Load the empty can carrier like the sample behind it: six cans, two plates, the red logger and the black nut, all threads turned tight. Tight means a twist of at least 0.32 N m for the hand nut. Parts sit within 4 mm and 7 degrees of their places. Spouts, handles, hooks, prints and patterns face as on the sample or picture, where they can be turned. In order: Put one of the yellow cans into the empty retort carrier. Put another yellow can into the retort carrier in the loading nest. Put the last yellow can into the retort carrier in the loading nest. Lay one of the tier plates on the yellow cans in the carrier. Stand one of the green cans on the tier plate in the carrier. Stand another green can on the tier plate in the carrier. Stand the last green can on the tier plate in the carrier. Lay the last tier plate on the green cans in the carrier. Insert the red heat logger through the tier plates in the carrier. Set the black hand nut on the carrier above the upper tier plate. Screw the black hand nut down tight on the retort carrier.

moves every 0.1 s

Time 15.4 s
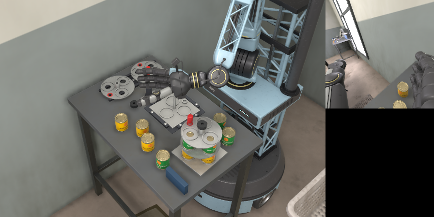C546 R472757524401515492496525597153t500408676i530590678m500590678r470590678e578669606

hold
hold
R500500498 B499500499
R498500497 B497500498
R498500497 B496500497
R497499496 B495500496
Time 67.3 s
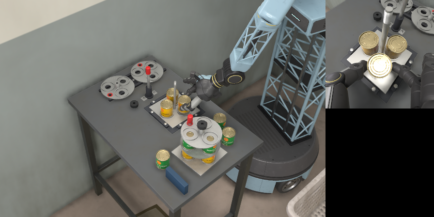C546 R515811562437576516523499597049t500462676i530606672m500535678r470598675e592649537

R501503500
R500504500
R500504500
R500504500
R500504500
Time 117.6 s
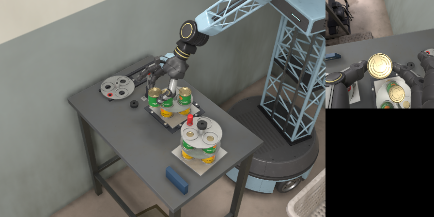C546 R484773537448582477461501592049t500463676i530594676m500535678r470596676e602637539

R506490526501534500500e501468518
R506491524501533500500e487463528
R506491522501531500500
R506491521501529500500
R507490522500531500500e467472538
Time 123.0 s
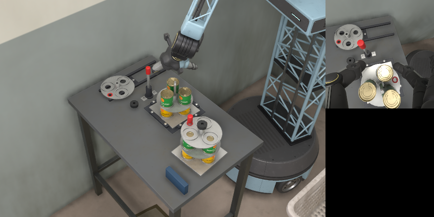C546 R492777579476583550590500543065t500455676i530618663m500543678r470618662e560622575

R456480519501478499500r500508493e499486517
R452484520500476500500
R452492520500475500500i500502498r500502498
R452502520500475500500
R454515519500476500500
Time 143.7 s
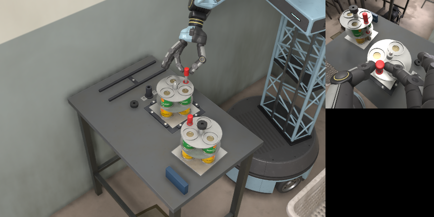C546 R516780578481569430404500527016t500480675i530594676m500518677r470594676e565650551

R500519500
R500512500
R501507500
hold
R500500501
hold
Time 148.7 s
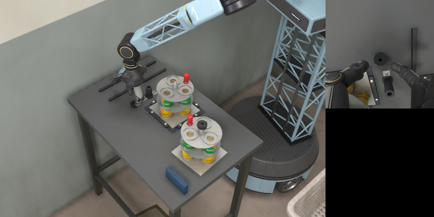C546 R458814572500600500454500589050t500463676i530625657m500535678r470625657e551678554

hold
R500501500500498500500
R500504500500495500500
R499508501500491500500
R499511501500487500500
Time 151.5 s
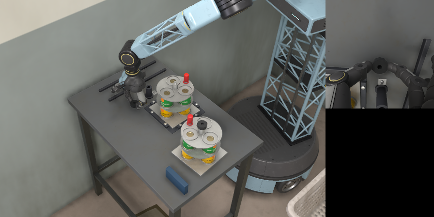C546 R458822572499600500433500574031t500472675i530615664m500526677r470617663e549682555

R506473499500489500500i500492505r500492506
R510464499500482500500i500492505r500492505e511468496
R514457498500475499500i500492505r500492505
R517454497501471499500i500492505r500493504
R518455497501469499500i500492505r500493504
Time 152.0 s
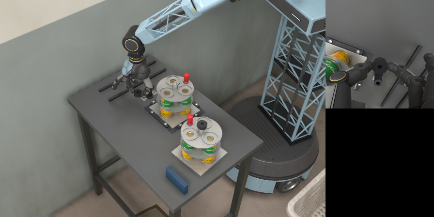C546 R464802571499600500411499545031t500472675i530604672m500526678r470605671e555663554

R519460498500467499500i500492504r500494503e516458503
R520466497500467499500
R520474497500467499500r500496502
R519480498500467499500i500497501r500496502
R518485498500467499500e509475508
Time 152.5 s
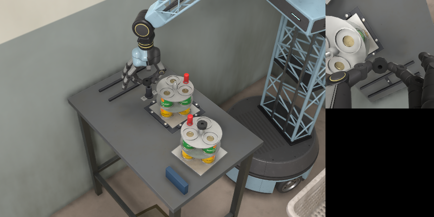C546 R475786570500600499401500485031t500472675i530596676m500526678r470598675e562642558

R518488498500467499500
R520490497501467500500
R519489498500468500500
R519490498500468499500e507479510
R519491498500467499500e507481510
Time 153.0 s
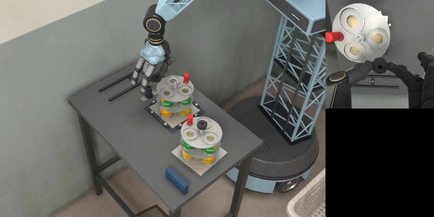C546 R485780569500600499428499431031t500472675i530594676m500526678r470596676e566629564

R520492497500467499500
R519491497500468500500
R519492498500468500500
R519493498500467499500
R518495498500468499500e504485511
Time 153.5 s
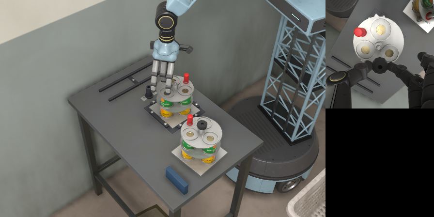C546 R495776567501600500482500402031t500472675i530594676m500526678r470596676e568618572

R518497498500469500500
R516500497500473500500
R513502498500479499500
R508504500500487499500
R505504500500493500500
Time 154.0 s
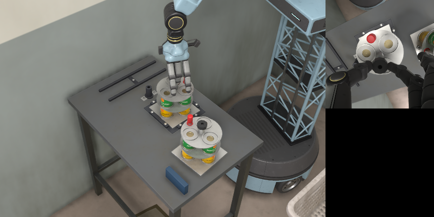C546 R502777567501600500526500403031t500472675i530594676m500526678r470596676e568614576

hold
R500501500
hold
hold
hold
hold
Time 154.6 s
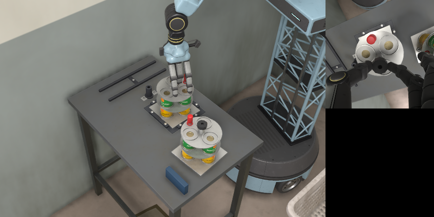C546 R503777566501600500528500404031t500472675i530594676m500526678r470596676e568614576

R499500501500500501500
R499502501
R500503500
R500505500
R500505500
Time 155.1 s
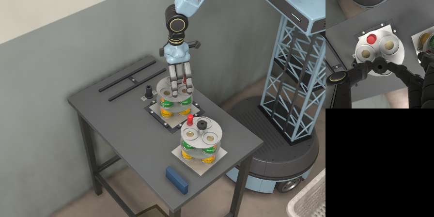C546 R503779566500600500528500404031t500472675i530594676m500526678r470596676e567615576

R500505501
R500504500
R500505500
R500505500
hold
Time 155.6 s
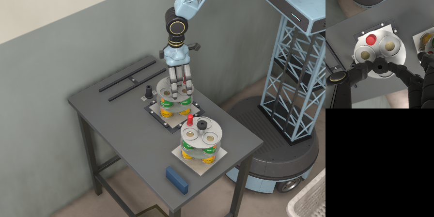C546 R503781567500600500528500404031t500472675i530594676m500526678r470596676e566616576

R500499500
hold
hold
hold
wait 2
R500500500500522500500
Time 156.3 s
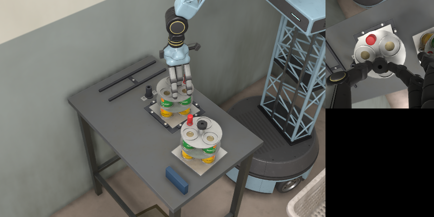C546 R503781567500600500528500404031t500472675i530594676m500526678r470596676e566616576

R500500501500544500500
R500500501501552500500e517510474
R500500501501551500500
R500500500500549501500e517512475
R500500501500549501500
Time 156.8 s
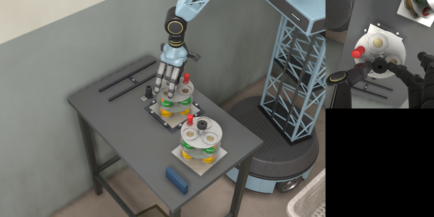C546 R503781567500600500444500417031t500472676i530594676m500527678r470596676e574621565

R500500501500548500500
R499500500500548500500e514514479
R499500501500548500500
R500500500501547501500
R499500500501546500500e514516481
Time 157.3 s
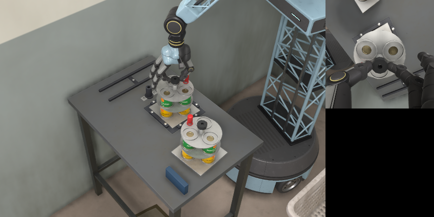C546 R503781566500600500400500493031t500472676i530594676m500526678r470596676e581628554

R499500501500545500500
R499500501500544501500e511515484
R500500501500544501500
R500501501500544500500e511516485
R500500501500544500500
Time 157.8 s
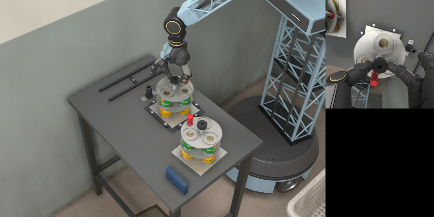C546 R503781566500600500428500569031t500472676i530594676m500526678r470596676e587636545

R500500501500543500500e510516486
R500500501500543501500
R500500501500542501500
R500500501500542500500e508514490
R500500501500543500500
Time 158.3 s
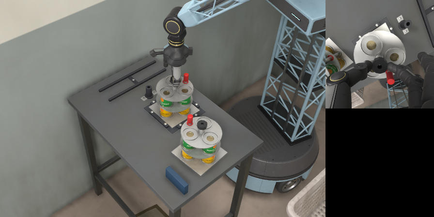C546 R503781566500600500499500600031t500472676i530594676m500526678r470596676e592643539

R500500500500543500500e508515490
R500500501500542500500
R500500501500542500500
R500501501500542500500e506513492
R500500501500542500500
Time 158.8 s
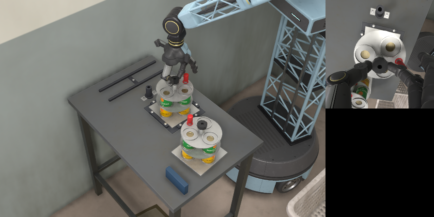C546 R503781566500600500571500571031t500472676i530594676m500526678r470596676e595650535

R500500501500542500500e506513493
R500500501500543500500
R500500501500543500500e505512494
R500501501500542500500
R500500501500534500500
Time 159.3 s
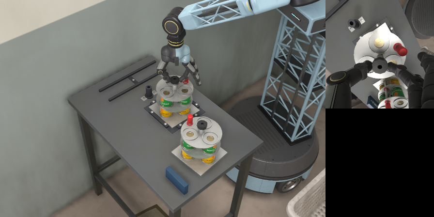C546 R503781566500600500600500499031t500472676i530594676m500526678r470596676e598656532

R500500501500518500500
hold
hold
R501500501501498500500t500509497m500487496r500499500
R501500501500496500500t500503499m500495499e501503499
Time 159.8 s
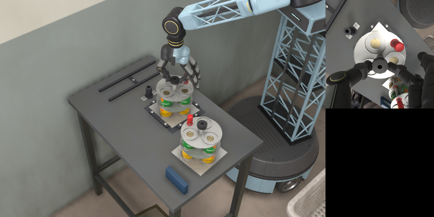C546 R503781566500600500599500484031t500472676i530594676m500526678r470596676e598657532

R500500501500493500500t500499500m500501500r500501500
R500500501500489500500r500501500
R500500501500476500500m500501500
R501500501500464500500t500499500e497491504
R500499500500458500500t500497500m500502500
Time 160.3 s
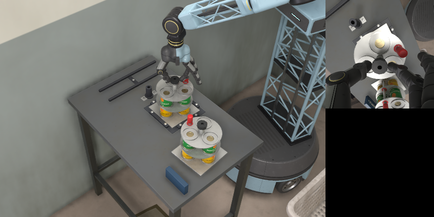C546 R503781567500600500598500519036t500470676i530594676m500529678r470596676e597655533

R500499499500457500500t500496500m500504500e496490505
R500499499500457499500t500496500
R500499500500458500500t500498500i500507497m500502500r500506497e496489506
R500498501500458500500i500516491r500516491
R501499500500458500500i500517491r500517490e495488507
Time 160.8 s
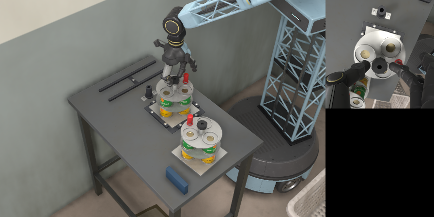C546 R503781567500600500555500583043t500466676i530600674m500532678r470602673e595648536

R500499500500457500500i500516490r500515490
R500500500500457500500i500514490r500512491e494488508
R500499500500458500500i500513490r500511491
R501500500500458499500r500508493
R500499500500457500500e492487510
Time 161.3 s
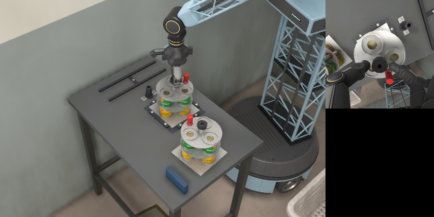C546 R503781566500600500479500598043t500466676i530623659m500532678r470622659e591641541

R500500500500457500500r500503498
R500500500500457500500i500501499
R500500500500456499500e490487512
R500500501500456499500e487483517
R500500500500456500500e482476525
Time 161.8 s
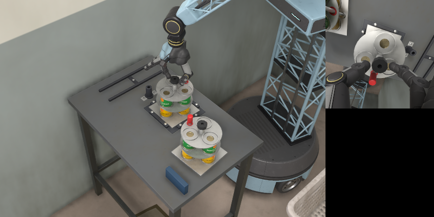C546 R503781566500600500414500551043t500466676i530624657m500532678r470625657e585633548

R500499501500455500500
R500499501500454500500
R500499500500454500500
R500499499500453499500e487487519
R500500500500452499500
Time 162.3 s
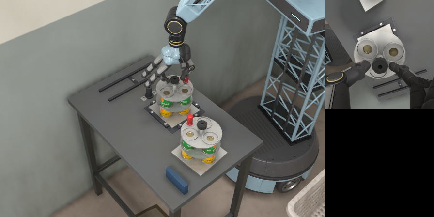C546 R503781567500600500405500468043t500466676i530625657m500532678r470625657e577623560

R500500500500451499500e486489520
R500500501500450500500
R500499501500449500500e486489522
R500500500500449499500
R500500499500448499500e485491523
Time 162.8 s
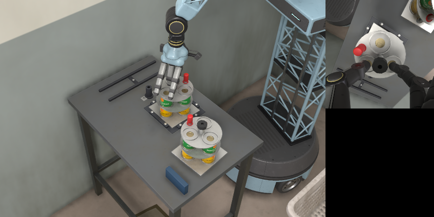C546 R503781567500600501471501404043t500466676i530625657m500532678r470625657e569617572

R500500500499448500500
R501499501499447500500e485492524
R500499501500446499500
R500501499500445499500
R500501499499445500500
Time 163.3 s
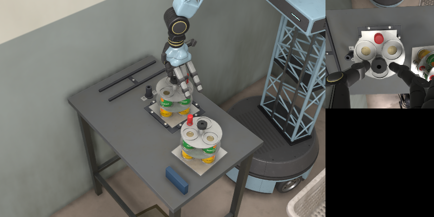C546 R503781566500600501566500425043t500466676i530625657m500532678r470625657e560614584

R500501501499445500500e485497523
R500500501500445500500
R500501499500445500500
R500501500500448500500
R500500501499466499500
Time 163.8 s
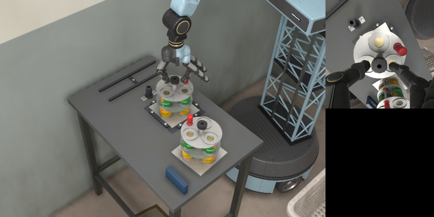C546 R503781567500600501599500517043t500466676i530625657m500532678r470625657e553613597

hold
R500500499500499500500
hold
hold
hold
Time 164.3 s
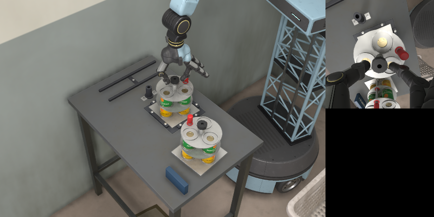C546 R503781567500600501596500528043t500466676i530625657m500532678r470625657e551613599

hold
R501500500500502500500t500504500m500497500
R500500501500504500500t500505500m500495500
R500500501500506500500t500505500m500495500
R500500501500511500500t500501500m500495500e500500501
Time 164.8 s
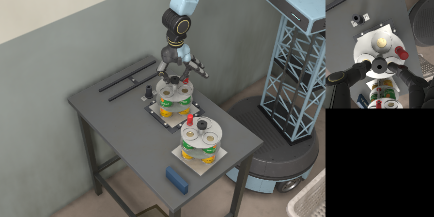C546 R503781567500600500597500523036t500469676i530625657m500528678r470625657e551613599

R501500501500528500500t500499500m500495500
R500500501500546500500t500502500m500499500
R500500499500554500500t500506499i500498502m500493498r500498502
R500500499500555500500t500511497i500493506m500487495r500494505e515502475
R500500501500555500500t500513496m500482494r500493506
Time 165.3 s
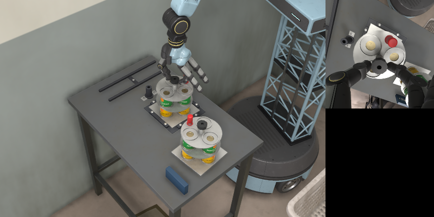C546 R503782567500600500584500446033t500470676i530623659m500526678r470623659e556613591

R500500501500555500500i500492506r500492506
R500500501501555500500t500513496i500492506m500482494r500492506
R500500501501555500500i500492506r500492506e517506472
R500500501500555500500t500512497i500492505r500492505
R500500501500555500500i500492505r500492505
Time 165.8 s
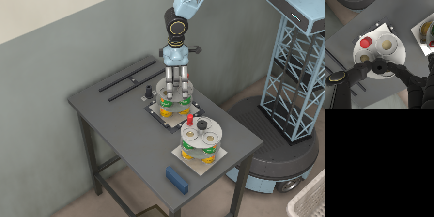C546 R503782567500600499497499400032t500471676i530611668m500526678r470611668e564616578

R500500501500554500500i500492505r500492505e518509473
R500500501501553500500i500492505r500492505
R501500501501552500500i500492505r500492505
R500500501500551500500
R500500502500549500500e516512476
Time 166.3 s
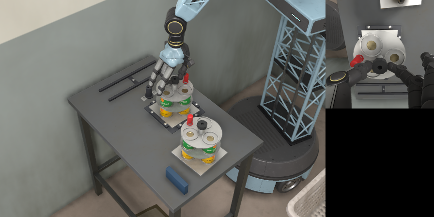C546 R503782567500600499415499448032t500471676i530599675m500526678r470600675e572621566

R500500501501548500500
R500500501501548500500
R500500501500547500500
R500500501500546500500e514514481
R500500501500545500500
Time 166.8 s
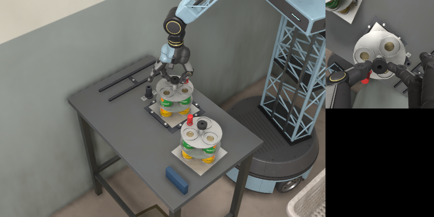C546 R503782567500600499406500534032t500471676i530598675m500526678r470598675e580628554

R500500501501544500500
R500500501500544500500e513515482
R500500501500544501500
R501500501500544501500
R500500501500544500500e510515487
